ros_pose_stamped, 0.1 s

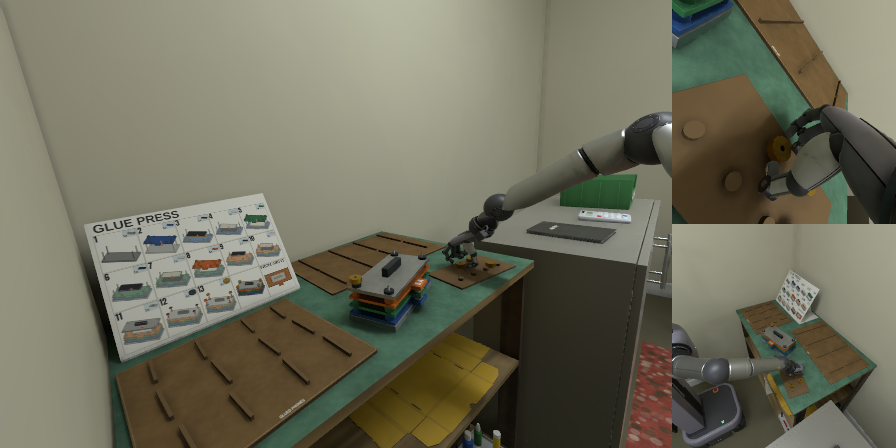R 586 -330 12, 0 0 -100, 100 0 0, 23, tips 13 15 91, 14 64 92, 5 36 62, -8 33 55. Base. Camera 155 427 366, 77 -59 -24, -62 -78 -10
pose: {position: {x: 0.5857, y: -0.3303, z: 0.0117}, orientation: {x: -0.706, y: -0.708, z: 0.002, w: 0.002}}
gripper: {position: 0.0230}
thumb: {thumb_x: 0.0132, thumb_y: 0.0145, thumb_z: 0.0908}
index: {index_x: 0.0136, index_y: 0.0640, index_z: 0.0915}
middle: {middle_x: 0.0053, middle_y: 0.0362, middle_z: 0.0619}
ring: {ring_x: -0.0081, ring_y: 0.0334, ring_z: 0.0550}
base: {forward: 0.0000, left: 0.0000, turn_left: 0.000}

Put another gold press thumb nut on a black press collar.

pose: {position: {x: 0.5860, y: -0.3304, z: 0.0111}, orientation: {x: -0.706, y: -0.708, z: 0.001, w: 0.001}}
gripper: {position: 0.0217}
thumb: {thumb_x: 0.0132, thumb_y: 0.0166, thumb_z: 0.0908}
index: {index_x: 0.0137, index_y: 0.0619, index_z: 0.0916}
middle: {middle_x: 0.0054, middle_y: 0.0364, middle_z: 0.0613}
ring: {ring_x: -0.0081, ring_y: 0.0335, ring_z: 0.0547}
base: {forward: -0.0001, left: -0.0001, turn_left: 0.000}
